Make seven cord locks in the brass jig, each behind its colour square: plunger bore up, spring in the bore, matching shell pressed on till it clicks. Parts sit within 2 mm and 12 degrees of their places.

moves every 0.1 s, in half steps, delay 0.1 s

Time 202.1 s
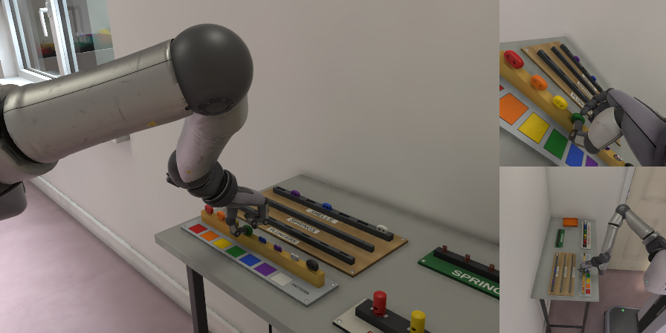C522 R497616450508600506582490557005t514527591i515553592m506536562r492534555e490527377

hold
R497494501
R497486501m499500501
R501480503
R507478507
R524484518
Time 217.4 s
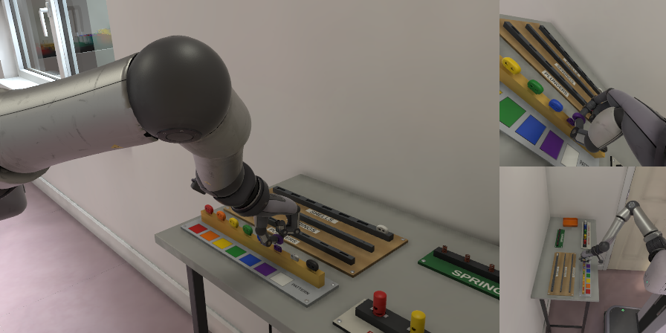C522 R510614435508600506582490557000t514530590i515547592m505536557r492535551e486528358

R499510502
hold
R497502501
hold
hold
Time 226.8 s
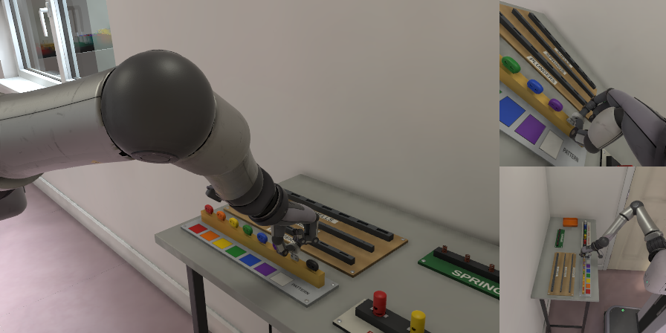C522 R516614427508600506582490557000t515529590i516545592m505536557r492535550e483529350

R499510502
hold
hold
hold
hold
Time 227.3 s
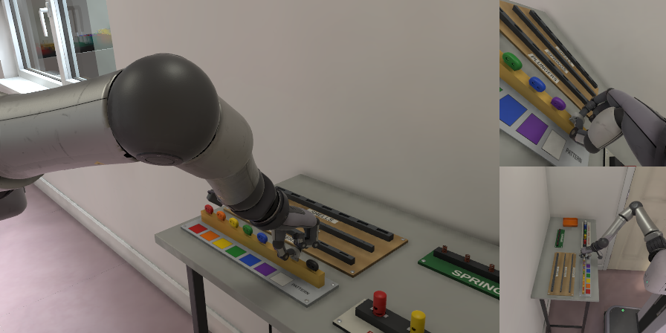C522 R516615427508600506582490557000t515529590i516545592m505536557r492535550e483530351

hold
R497502501
R497506501t500502499
Rt500501500i500499500
Rt500499500i500501500
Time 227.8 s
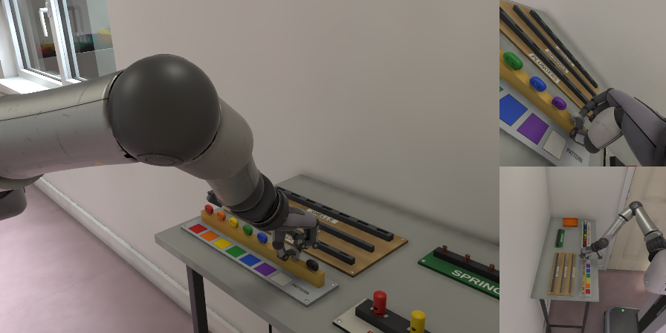C522 R516616427508600506582490557000t515529590i516545592m505536557r492535550e483531351

Rt500498500i500502500
Rt500496500i500504500
Rt500496500
Rt500498500i499505500m500500501r500500501
Rt500501500m500500503r500499503
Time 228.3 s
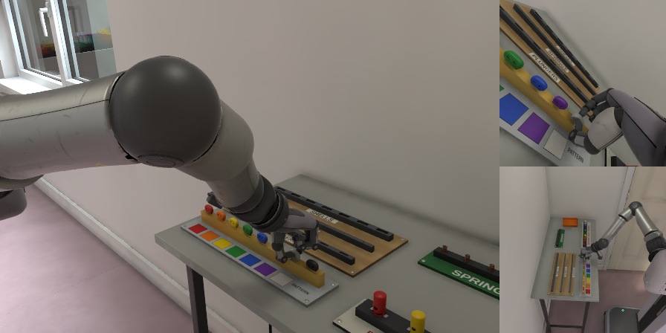C522 R516616427508600506582490557005t515525590i516549592m505536557r492535550e483531351

Rm500500504r500499504
Rm500500504
Rm500500502r500500502
Rm500501501
Rr500500501
Rm500500501
Rm500500501
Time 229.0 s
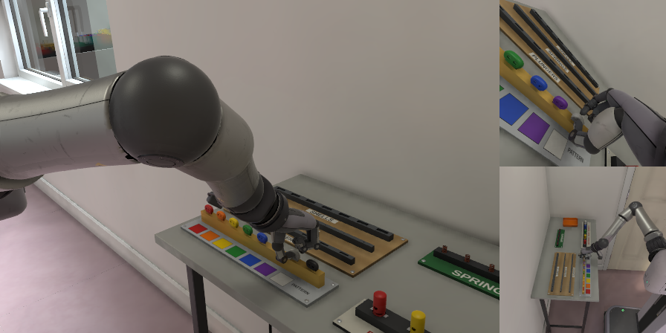C522 R516616427508600506582490557006t514526590i515553592m505536562r492534555e483531351

R499494502
R499488502
R499480502493500507500
R497476501488500516500
R499480502489500514500
hold
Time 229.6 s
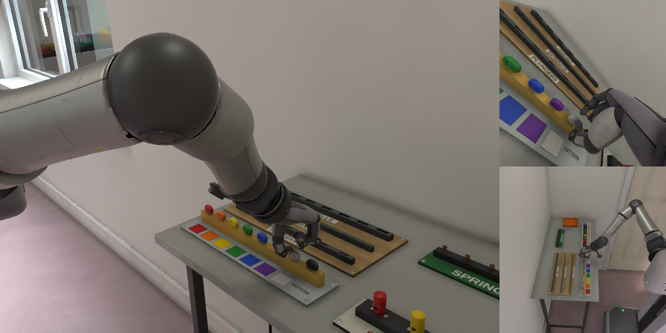C522 R516613427501600501582498557006t514526590i515553592m505536562r492534555e483524355

R498496499
hold
hold
Rt500503500i501495499
Rt500504500i501494499
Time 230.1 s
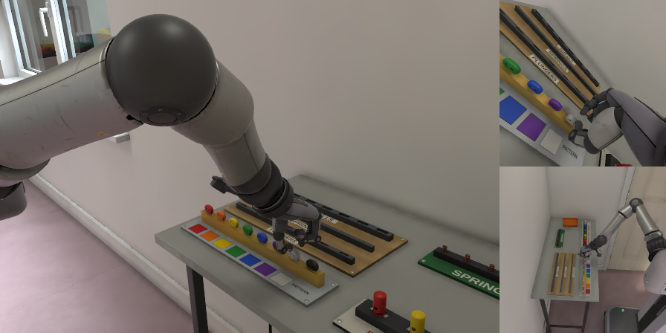C522 R516613427500600500582500557005t515527590i515552592m505536562r492534555e483523355

hold
Rt500503500i500495500
Ri500496500
Rt500503500i500496500
Rt500503500
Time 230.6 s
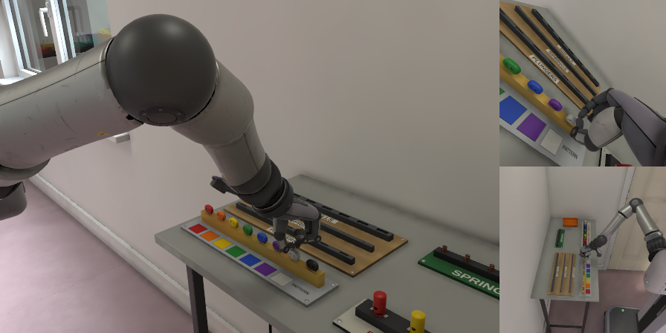C522 R516613427500600500582500557000t515531590i516544592m505537562r492534555e483523355

Rt500504500i500498500
Rt500504500
R499502502t500500499
R499508502t501502499i501496498m500500498r500500499
R499512502m500500497r500500498e504512500
R499514502r500500497e506514499
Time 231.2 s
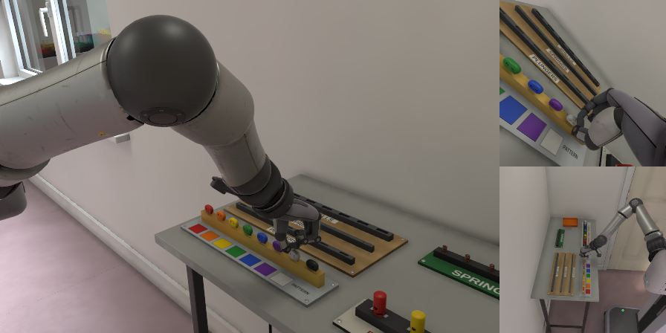C522 R516613427500600500582500557000t515533590i516543592m505537561r492534555e483524356

R499512502m500500497e504512500
R498512499t500503499r500500498e504510500
R498512499m500500498e503508499
Rr499501498e503508499
Rm500500499
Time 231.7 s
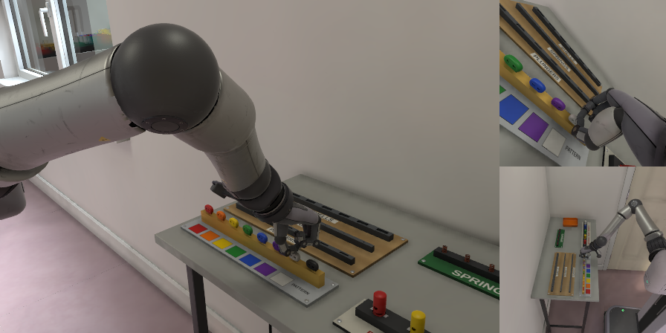C522 R516615427501600501582499557000t515534590i517542591m506537558r492534551e484525356

hold
hold
R498500499
R497492501
R492488509
R483486520
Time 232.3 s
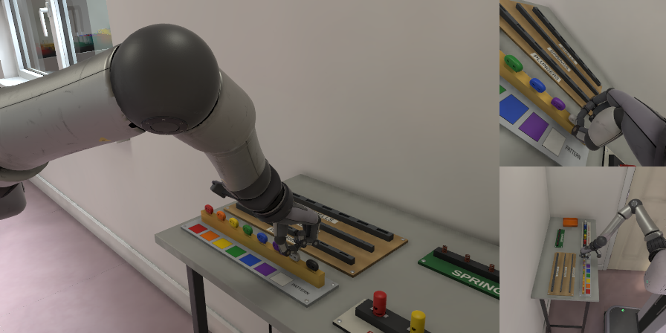C522 R516614427500600501582500557000t514534590i516542591m506537557r491535550e483524355

R471490531
R464496539
R469502535
R479506527
R489510514
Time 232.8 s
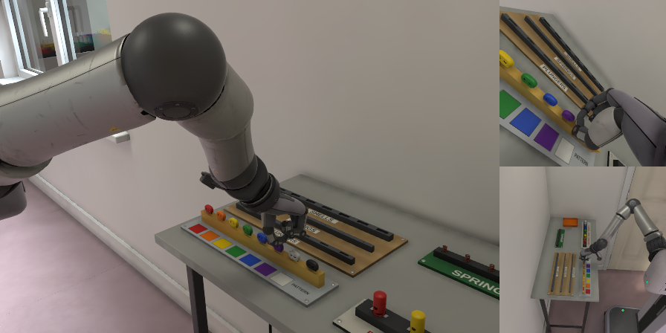C522 R510613434500600500582500557000t514534590i516542592m506537557r491535550e485523361

R494512506
R497512501
R498514499
hold
hold
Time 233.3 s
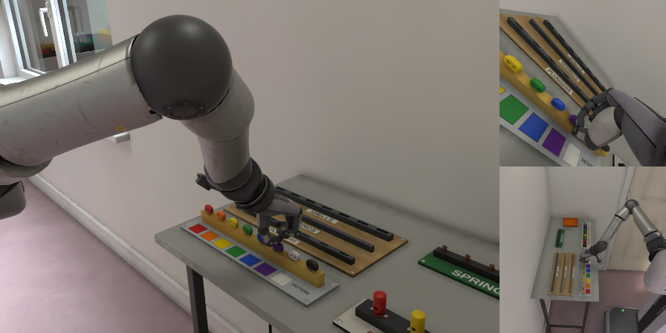C522 R509615435501600501582499557000t514534590i516542591m506537557r491535550e486524362

R500510500
hold
hold
R498500499e499504494
R497492501e496498491
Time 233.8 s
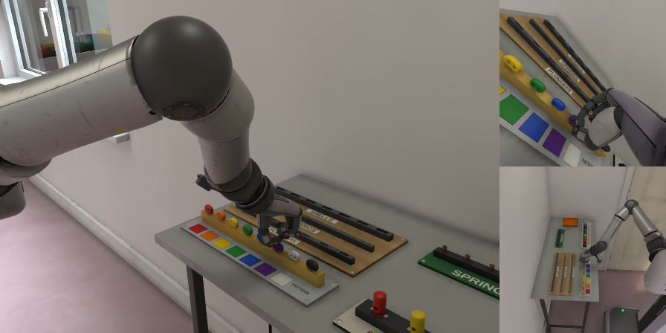C522 R509615435501600501582499557000t514534590i517542591m506537557r491535550e486524362

R492488509
R484488518
R471490531
R466496540
R471502536
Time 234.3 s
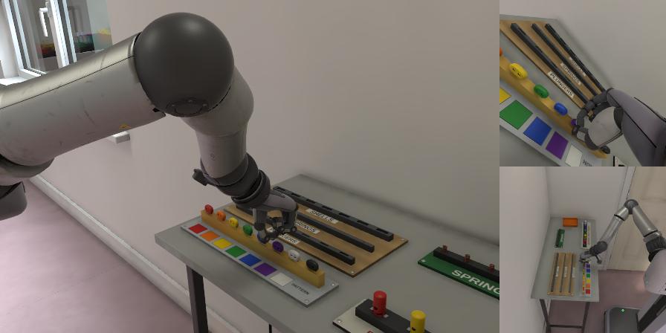C522 R506613438500600500582500557000t514534590i516542592m506537557r491535550e487523366

R480506525
R487508513
R494512506
R497512501
R498514499
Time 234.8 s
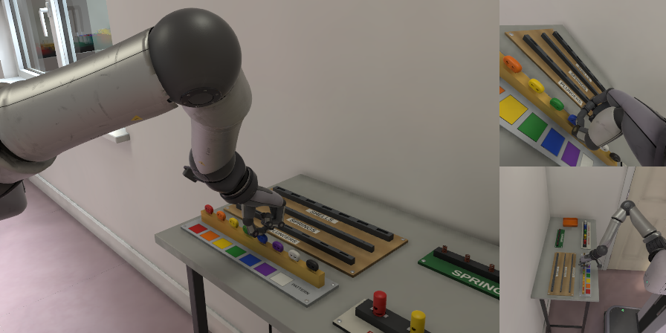C522 R503614443501600501582499557000t514534590i516542591m506537557r491535550e488523370

R498514499
hold
hold
R500510500
hold
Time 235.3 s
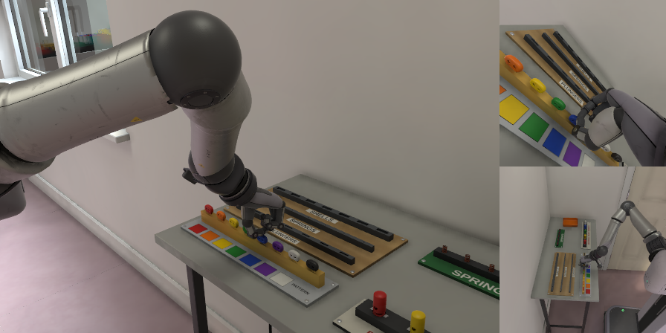C522 R503615443501600501582499557000t514534590i517542591m506537557r491535550e488524370

R500508500
R500500500
R497492501
R492488509
R484488518
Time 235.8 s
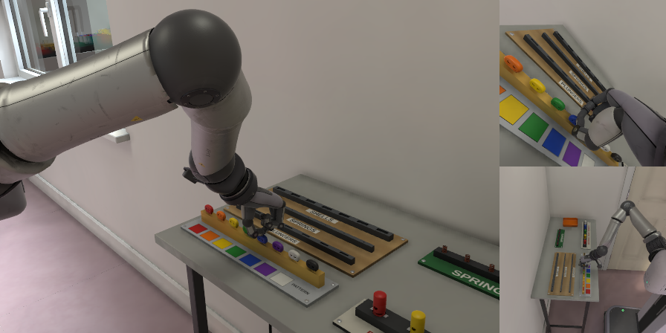C522 R503614443500600500582500557000t514534590i516542592m506537557r491535550e488523370

R473490532e504496531
R464496539e506500539
R469502535e507504538
R478506524
R489510514
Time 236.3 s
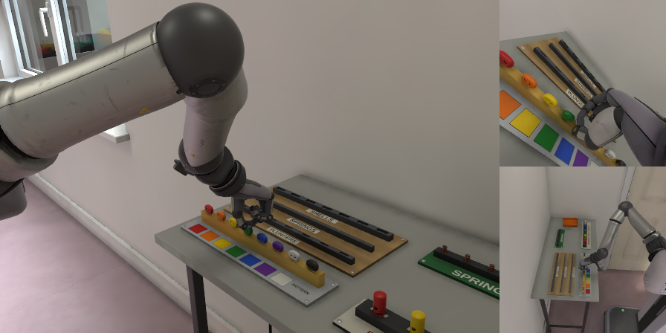C522 R497613449500600500582500557000t514534590i516542592m506537557r491535550e489522378

R494512506t501502499
R496512502
R498514499t501503499
hold
hold
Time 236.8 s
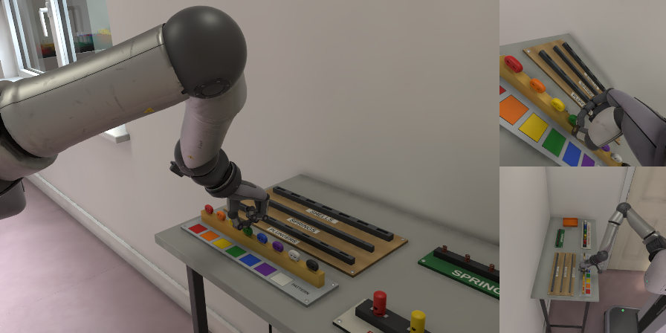C522 R496615450501600501582499557000t514534590i517542591m506537557r491535550e489523379

hold
hold
R500500500
R497492501
R492488509
R483488520
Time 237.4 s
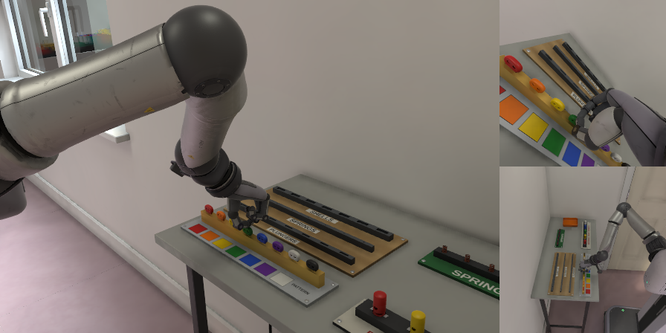C522 R496614451500600500582500557000t514534590i516542592m506537557r491535550e489523379

R471490531
R464496539
R469500535
R480506525
R489510514
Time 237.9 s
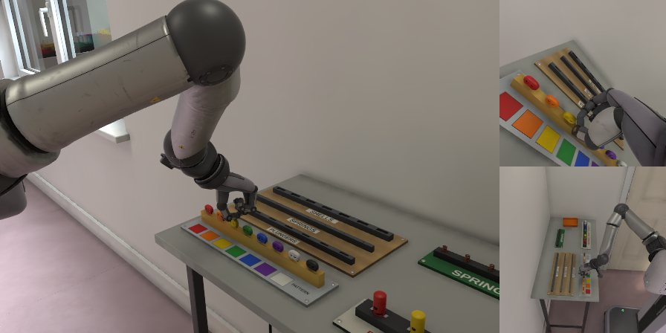C522 R490614457500600500582500557000t514534590i516542592m506537557r491535550e489522387

R494512506
R497512501t500502499
R498512499
R498512499
Rt501503499
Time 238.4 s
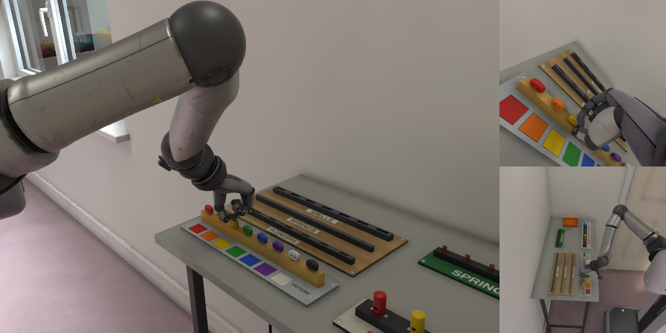C522 R490615458501600501582499557000t514533590i517542591m506537557r491535550e489523389

R500510500
hold
hold
R498500499
R497492501e500498493
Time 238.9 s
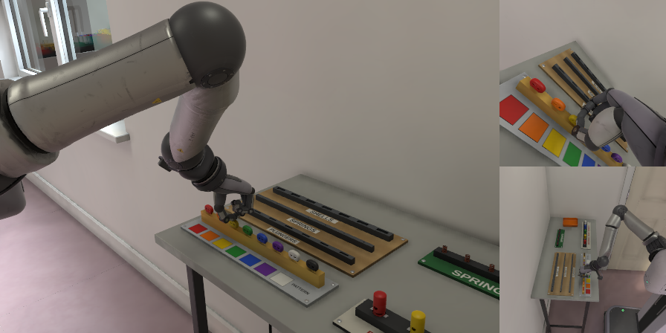C522 R490615458501600501582499557000t514533590i517542591m506537557r491535550e489523389

R492488509
R484486518
R471490531
R464496539
R468502537
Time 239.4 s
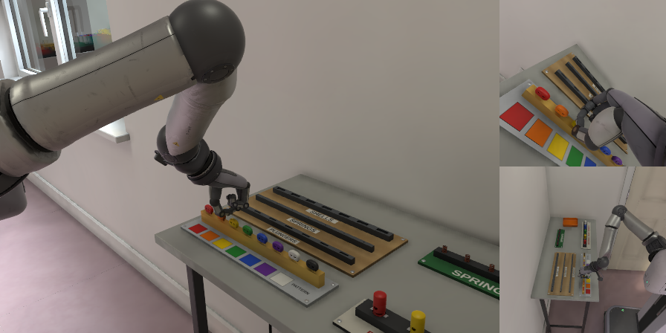C522 R486613462500600500582500557000t514534590i516542592m506537557r491535550e488522393

R478506524
R489508514
R495512504
R497512501
R498512499
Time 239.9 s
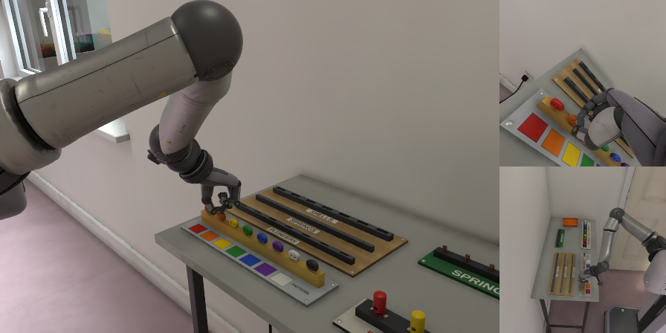C522 R483614465500600501582499557000t514534590i516542591m506537557r491535550e488523398

R498512499
hold
hold
hold
hold
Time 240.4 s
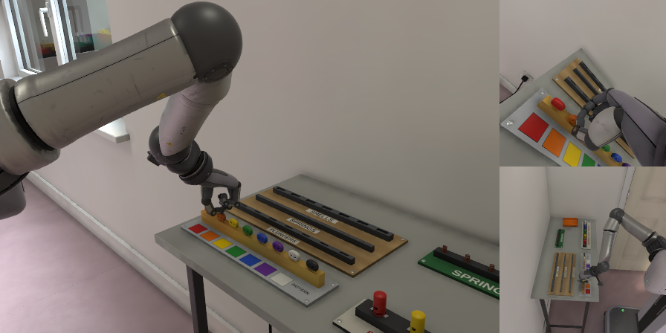C522 R483615465501600501582499557000t514534589i517542591m506537557r491535550e488523398

R498500499
R497490501
R492488509
R483486520
R471492531
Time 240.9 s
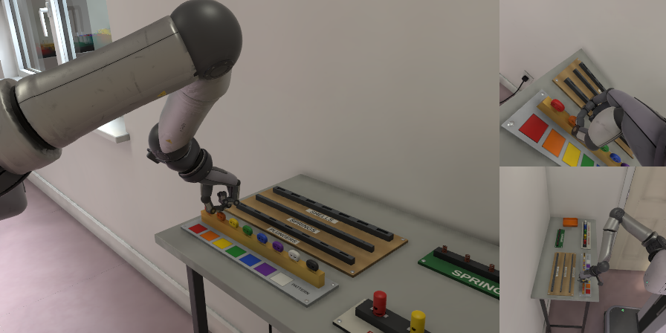C522 R482613467500600500582500557000t514534590i516542592m506537557r491535550e487522399

R464496539
R469502535e493510538
R478504524
R490508513
R495512504t500502499
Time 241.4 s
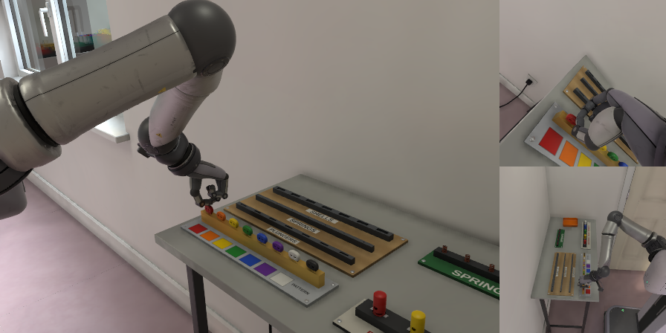C522 R477614473500600500582500557000t514534590i516542592m506537557r491535550e486523406

R498514503
R497512501
R498512499t501503499
hold
hold
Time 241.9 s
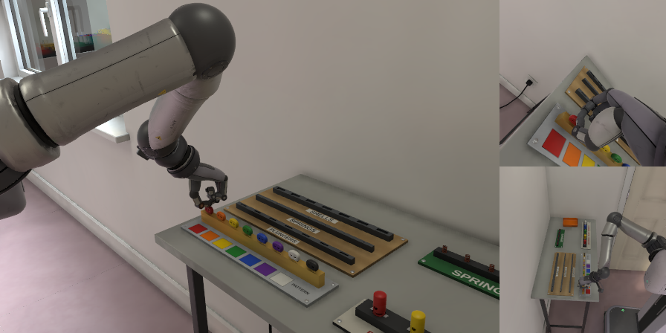C522 R477615473501600501582499557000t514533589i517542591m506537557r491535550e486524407

hold
R498514499
R498516499
hold
R499516497
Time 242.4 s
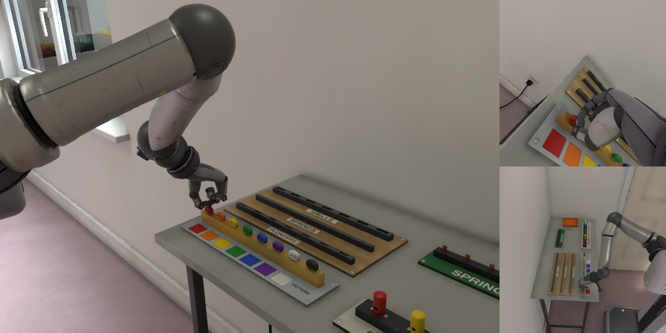C522 R477615473501600501582499557000t514533589i517542590m506537557r491535550e486525407

hold
hold
R498500499504500493500
R499486497510500485500
R500472496510500485500t500498501i499503501m500500501r500500501
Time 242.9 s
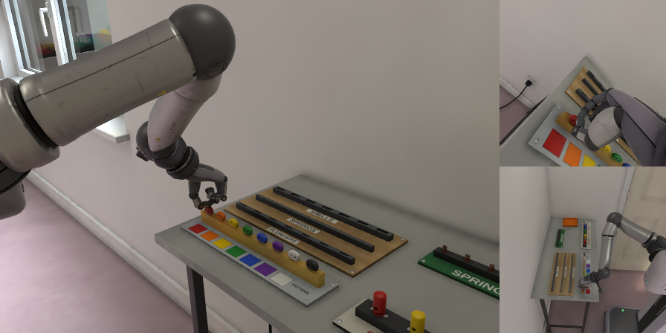C522 R477614473506600504582493557000t514533590i516542591m506537557r491535550e486524407

R504458493t500499500i499504500m500500503r501499503
R513442482t500489500i498514500m500500505r500499505
R525434468t499481500i497521500r500499504
R541430450t498477504i497527505e502460407
R552434436t499481510i498526513
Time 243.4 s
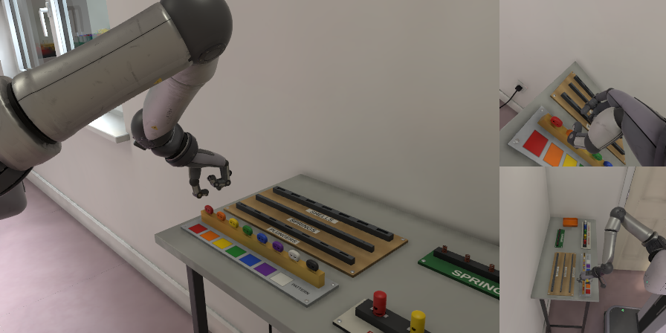C522 R481603468508599506582490557021t514516591i513563593m506537562r491534555e485517397

R559444428t500480513i500524512
R559456428t500480509
R549470441t500486504i500507500
R536482457i500502499
R520492475t500497499
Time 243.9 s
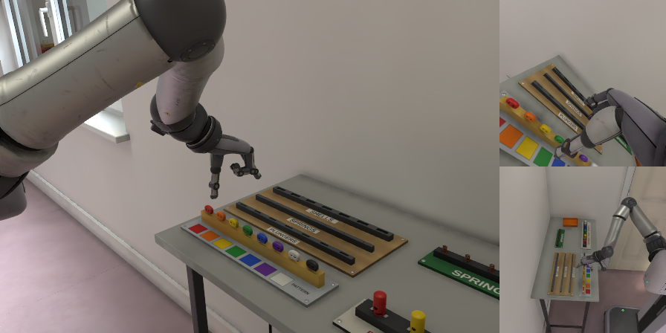C522 R493594454508600506582490557058t513491604i513587604m506537562r491534555e484513375

hold
hold
hold
hold
hold
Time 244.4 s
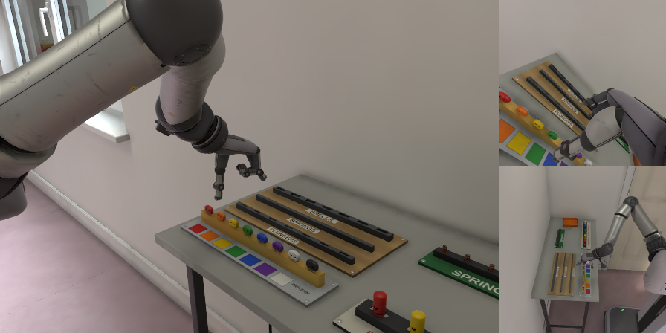C522 R494594453508600506582490557059t513490603i513586605m506537562r491534555e484513373

hold
hold
hold
hold
hold
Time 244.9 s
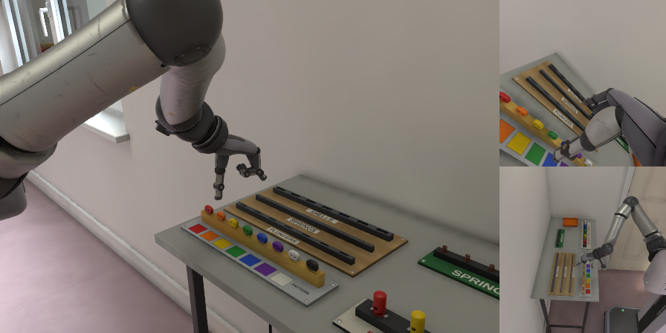C522 R494594453508600506582490557059t513489603i513586605m506537562r491534555e484513373

done
